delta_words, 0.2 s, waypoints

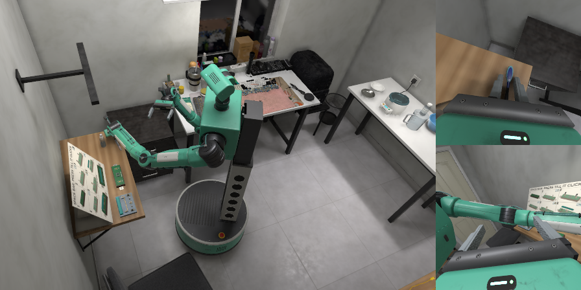R -205 1323 1343, -21 7 -98, -96 18 22, 110. L -545 1637 1466, -30 82 49, 84 -1 54, 24. Base. Camera 2459, 8 75 66, 99 -11 0

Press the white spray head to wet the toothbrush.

R right 0 tipaway 0 L right 1 down 2 tipaway 0 B500500500
